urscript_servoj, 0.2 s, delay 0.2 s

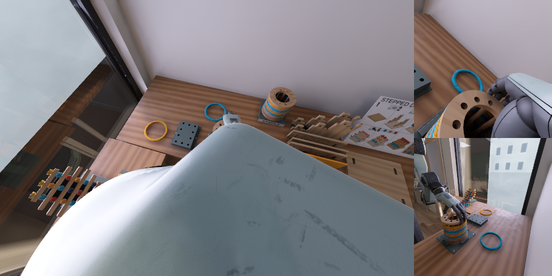R joints 87 -1 131 16 -95 -18, 179 -417 986, 2 -1 -100, 47 -88 2, 115, tips 19 -29 139, 27 139 141, 5 140 141, -16 135 140. Torso joints 713. Base. Head -57 64. Camera 63 -52 1672, 24 -37 -90, -84 -54 0
servoj([1.5118, -0.0123, 2.2915, 0.2756, -1.6635, -0.3147])
rq_move(0)
set_thumb([0.019, -0.029, 0.139])
set_index([0.027, 0.139, 0.141])
set_middle([0.005, 0.140, 0.141])
set_ring([-0.016, 0.135, 0.140])
set_torso([0.713])
set_base([0.000, 0.000, 0.0000])
set_head([-0.9995, 1.1189])

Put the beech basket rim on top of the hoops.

servoj([1.5117, -0.0210, 2.2817, 0.2746, -1.6444, -0.3203])
set_thumb([0.018, 0.008, 0.149])
set_index([0.026, 0.116, 0.148])
set_middle([0.006, 0.126, 0.144])
set_ring([-0.015, 0.124, 0.143])
set_base([0.000, 0.000, -0.0002])
